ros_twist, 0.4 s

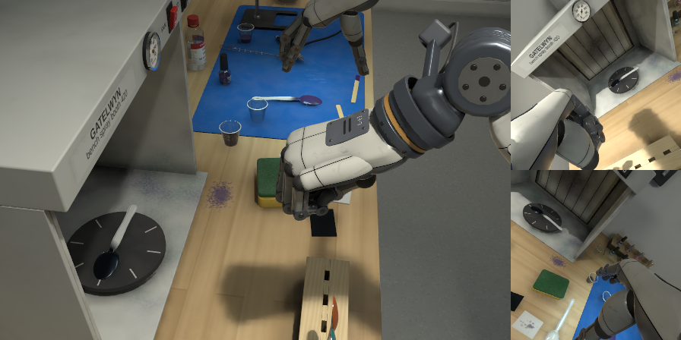R 530 -30 209, 0 0 -100, 100 0 0, 96, tips 15 -12 123, 21 106 124, 4 106 125, -13 107 122, -28 104 102. L 529 304 231, 9 -1 -100, -100 -1 -9, 0, tips 25 -44 80, 16 -53 126, 6 -44 74, -10 -40 66, -22 -39 60. Camera 527 693 623, 12 -74 -66, -99 -15 -1

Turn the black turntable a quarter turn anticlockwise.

right_twist: {linear: {x: 0.000, y: 0.000, z: 0.000}, angular: {x: 0.00, y: 0.00, z: 0.00}}
right_gripper: {position: 0.096}
right_thumb: {thumb_x: 0.000, thumb_y: 0.000, thumb_z: 0.000}
right_index: {index_x: 0.000, index_y: 0.000, index_z: 0.000}
right_middle: {middle_x: 0.000, middle_y: 0.000, middle_z: 0.000}
right_ring: {ring_x: 0.000, ring_y: 0.000, ring_z: 0.000}
right_little: {little_x: 0.000, little_y: 0.000, little_z: 0.000}
left_twist: {linear: {x: 0.211, y: -0.015, z: -0.070}, angular: {x: 0.02, y: -0.34, z: 0.09}}
left_gripper: {position: 0.000}
left_thumb: {thumb_x: -0.007, thumb_y: -0.002, thumb_z: 0.001}
left_index: {index_x: 0.002, index_y: 0.003, index_z: 0.001}
left_middle: {middle_x: 0.000, middle_y: 0.000, middle_z: 0.000}
left_ring: {ring_x: 0.000, ring_y: 0.000, ring_z: 0.000}
left_little: {little_x: 0.000, little_y: 0.000, little_z: 0.000}
